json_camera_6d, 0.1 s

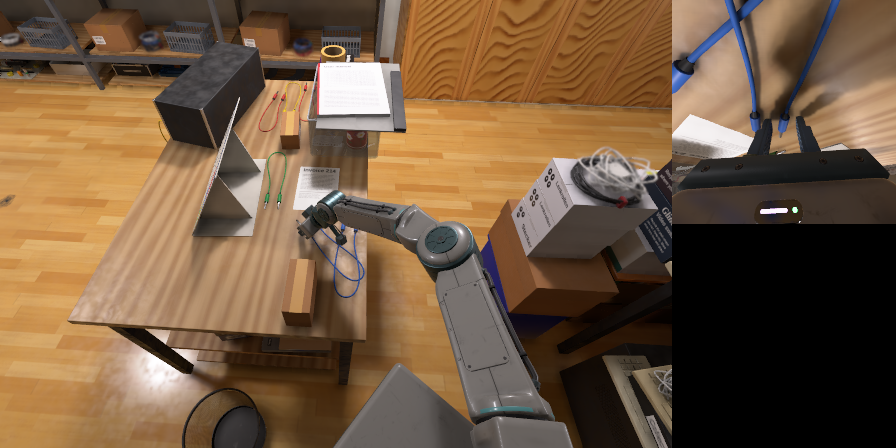R -94 14 1051, -39 26 88, -63 63 -46, 33. Base. Head 42 53. Camera 1611, 0 -60 -80
{"arm": {"position": [-0.094, 0.014, 1.051], "rotation": [0.672, 0.736, 0.087, -0.627, 0.627, -0.462], "gripper": 0.033}, "base": [0.000, 0.000, 0.000], "head": [0.725, 0.931]}

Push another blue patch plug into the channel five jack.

{"arm": {"position": [-0.096, 0.014, 1.055], "rotation": [0.671, 0.736, 0.087, -0.628, 0.627, -0.461], "gripper": 0.033}, "base": [0.000, 0.000, 0.000], "head": [0.725, 0.931]}
